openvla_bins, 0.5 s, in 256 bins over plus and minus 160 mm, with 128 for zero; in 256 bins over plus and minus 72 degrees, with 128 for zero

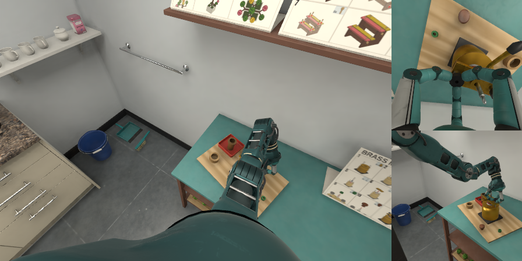R 310 173 815, 0 62 79, -56 -65 51, 22, tips 0 -19 135, 17 10 134, -17 10 135. Base. Camera 918, 0 -62 -78

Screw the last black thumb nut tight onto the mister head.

128 129 128 128 130 130 47 128 120 131 136 133 132 119 133 132 128 128 128
